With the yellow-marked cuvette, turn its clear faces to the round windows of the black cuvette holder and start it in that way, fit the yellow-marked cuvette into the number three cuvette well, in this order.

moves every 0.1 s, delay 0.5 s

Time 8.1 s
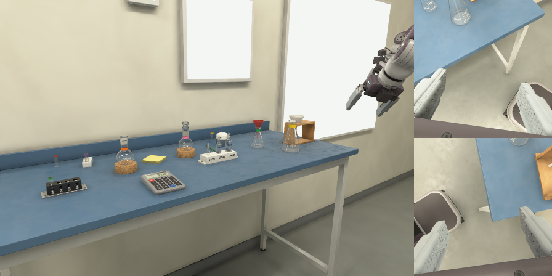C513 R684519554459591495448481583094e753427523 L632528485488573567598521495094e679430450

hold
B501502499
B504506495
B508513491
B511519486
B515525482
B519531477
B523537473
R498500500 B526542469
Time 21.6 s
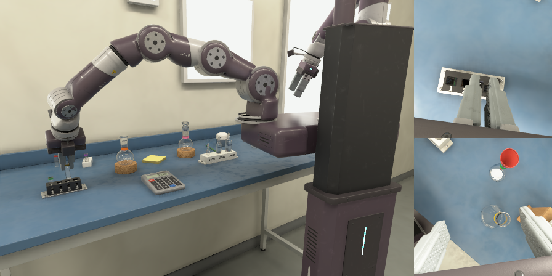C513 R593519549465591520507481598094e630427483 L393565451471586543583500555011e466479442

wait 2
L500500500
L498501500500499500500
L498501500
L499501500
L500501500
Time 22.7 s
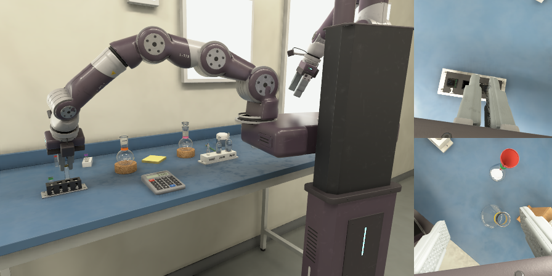C513 R593519549465591520507481598094e630427483 L392566452471586543583500556011e466480442

L501503500
hold
hold
hold
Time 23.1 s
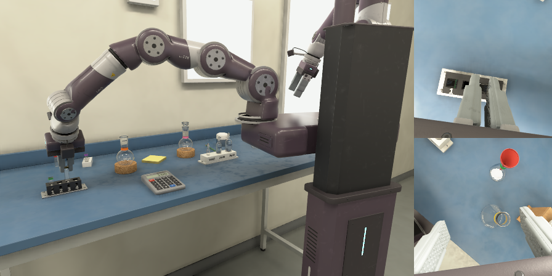C513 R593519549465591520507481598094e630427483 L392567452471586543583500556011e465481442

L501502501
L501505501
L501507500
L501508500
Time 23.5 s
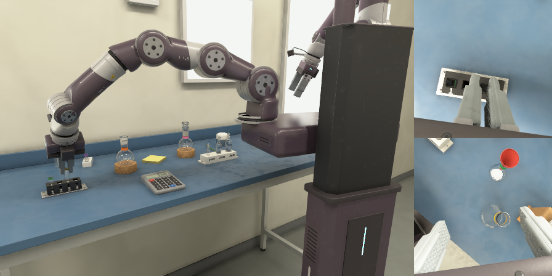C513 R593519549465591520507481598094e630427483 L392568452471586543583500556011e465482442

L501507500
L501506501
L501505500
L501504500
L501502500
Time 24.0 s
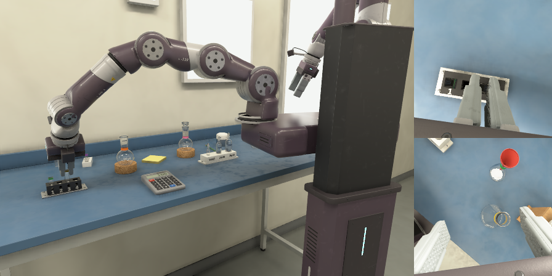C513 R593519549465591520507481598094e630427483 L392571452471586543583500556011e465483442

hold
hold
hold
L501500500
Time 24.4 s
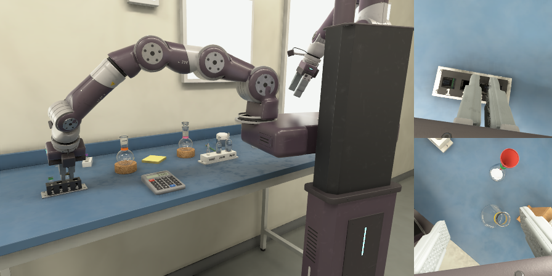C513 R593519549465591520507481598094e630427483 L392573452471585543583500556011e464486442

L501501500
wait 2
L501499500
L501498500
L501497500
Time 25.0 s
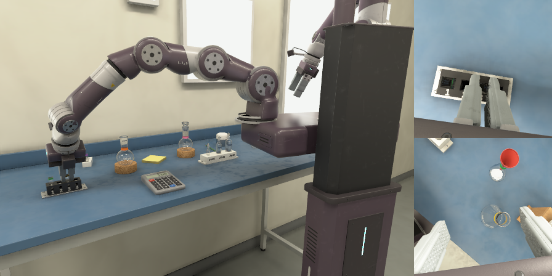C513 R593519549465591520507481598094e630427483 L392575452471585543583500556011e464486442

hold
hold
hold
L501501500
L501503500
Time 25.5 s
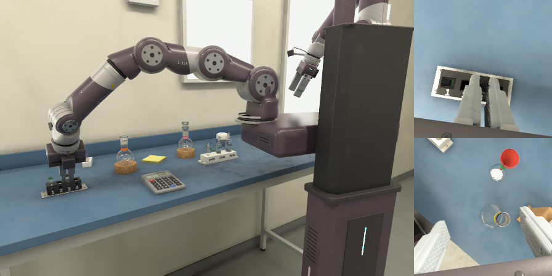C513 R593519549465591520507481598094e630427483 L392575452471585543583500556011e464486442

L501503500
L501504500
hold
hold
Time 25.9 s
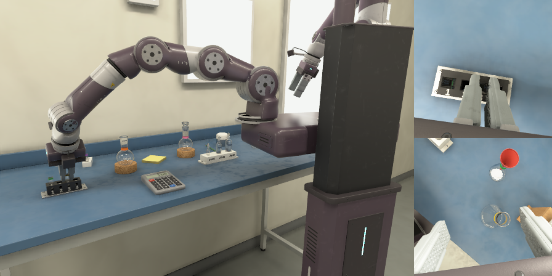C513 R593519549465591520507481598094e630427483 L392574452471585543583500556011e464486442

L501501500
L501498500
hold
hold
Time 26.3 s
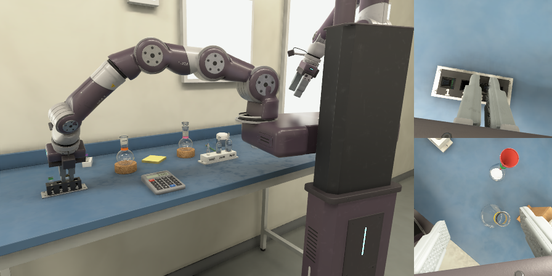C513 R593519549464591520507481598094e630427483 L392575452471585543583500556011e464487442

hold
L501498500500500500514
hold
hold
hold
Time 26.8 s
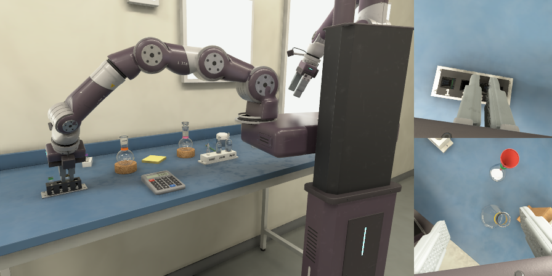C513 R593519549465591520507481598094e631427483 L392575452471586543583500556011e464486442

L501494501
L502485501
L506476501500500500504
L514470502
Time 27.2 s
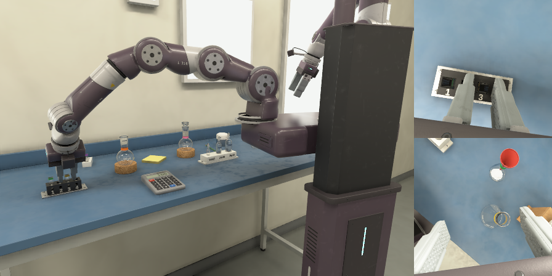C513 R593519549465591520507481598094e630427483 L392574452471585543583500556025e464486442

L523468502500500500515
L530470503
L533474504500501499508
L530478504
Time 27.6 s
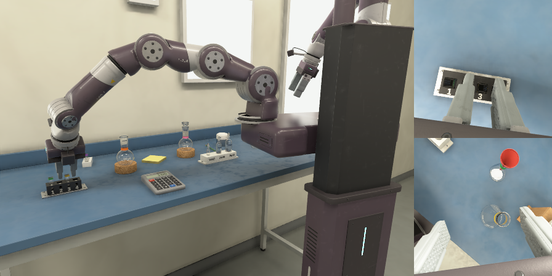C513 R593519549465591520507481598094e630427483 L392570452471586543583500556025e465484442

L521485503
L511493502500500499500
hold
hold
